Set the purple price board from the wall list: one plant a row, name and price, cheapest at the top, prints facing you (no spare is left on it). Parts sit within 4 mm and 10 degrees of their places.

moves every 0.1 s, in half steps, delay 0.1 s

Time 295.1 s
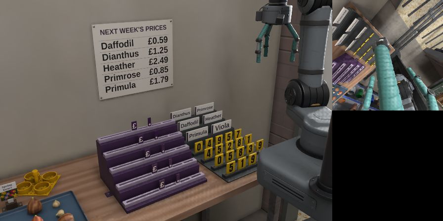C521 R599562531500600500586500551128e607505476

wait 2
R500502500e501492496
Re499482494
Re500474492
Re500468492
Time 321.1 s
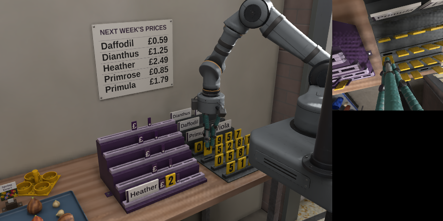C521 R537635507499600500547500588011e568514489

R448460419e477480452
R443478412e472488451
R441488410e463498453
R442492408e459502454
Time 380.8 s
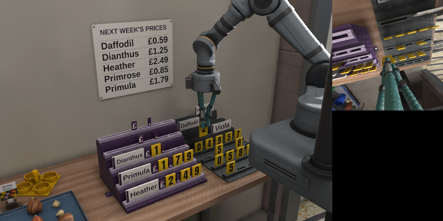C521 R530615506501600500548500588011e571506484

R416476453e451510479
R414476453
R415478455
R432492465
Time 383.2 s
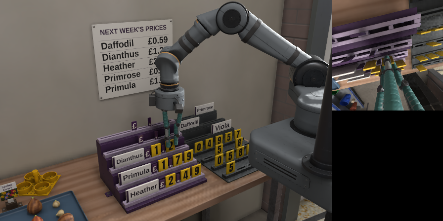C521 R500625489500600500548500588023e547518479

R502452500500500500500
R511432498
R523428497
R551468492
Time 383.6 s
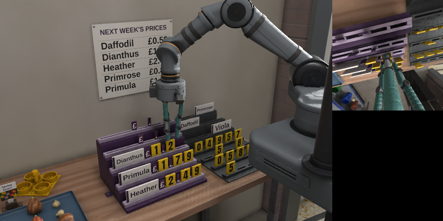C521 R501616489500600500548500588029e551512478

R578514488
R591538487e560494488
R588542488
R589542486
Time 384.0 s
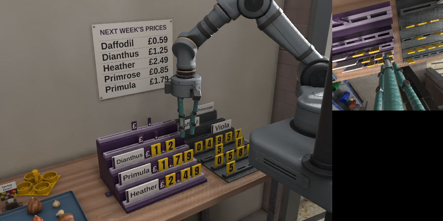C521 R518617487500600500548500588030e566507475

R587540486
R586540488
R586540488
R588542488
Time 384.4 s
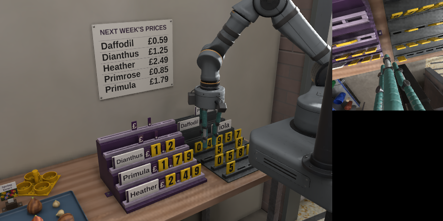C521 R535625484500600500548500588029e573506473

R584542489
R563540491
R538536494
R517522497
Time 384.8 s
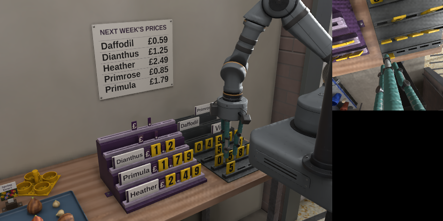C521 R553634482499600500548500588030e578507473

R506508499
hold
hold
R500520500
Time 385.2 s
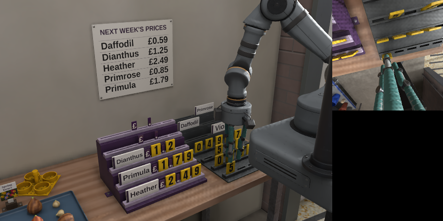C521 R555637481500600500548500588029e578509473

R500540502500500500492
R500538502
R500526500
hold
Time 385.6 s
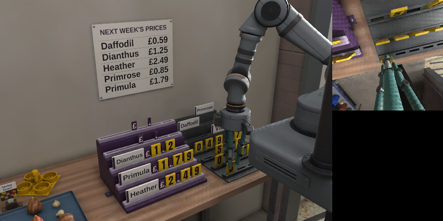C521 R555643482500600500548500588022e574514475

R500502500
R500500500
R500500500500500500478
R500500500
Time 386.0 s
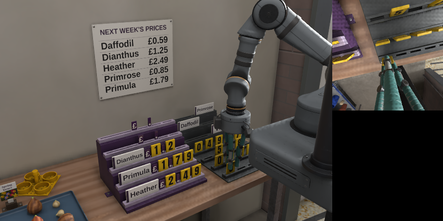C521 R555645482500600500548500588022e573515475

hold
hold
hold
hold
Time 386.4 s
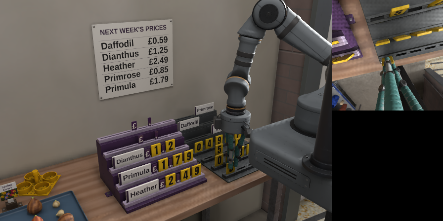C521 R555645482500600500548500588012e573515475

R500496500
R500478500
R496454501
R480436506
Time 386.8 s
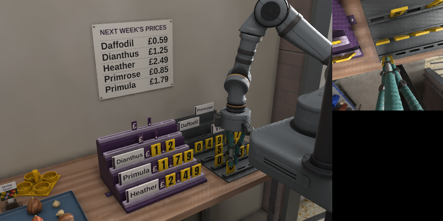C521 R555641482500600500548500588011e574513474

R461430512e524462491
R441438518
R428446522
R419450526
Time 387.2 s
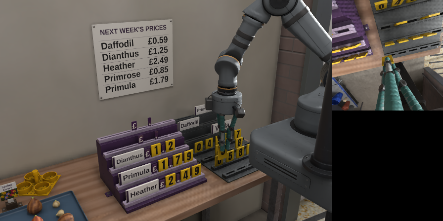C521 R545627485500600500548500588011e579506473

R418452528
R421454526
R421454524
R419456524
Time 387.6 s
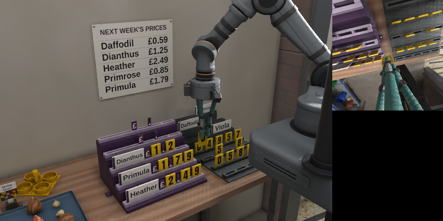C521 R528616490500600499548500588011e572505476

R421460524
R434478521
R454496517
R476502509
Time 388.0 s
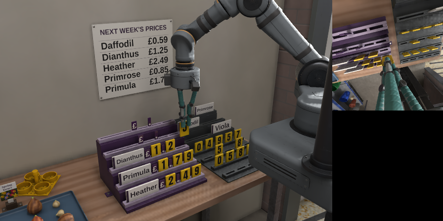C521 R512609495501600500548500588011e562506480

hold
hold
hold
R500538500
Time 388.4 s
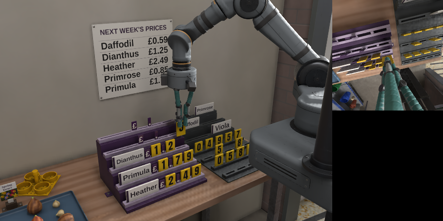C521 R511609496500600500548500588011e560508480

R500572500
R500568500
R502544500
R502528500
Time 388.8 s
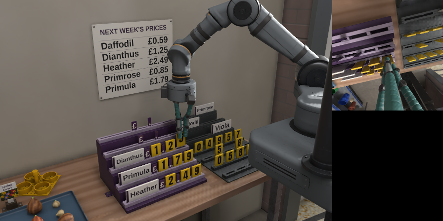C521 R510623496500600500548500588011e555514482

R502520500500500500510
R500510500
hold
hold
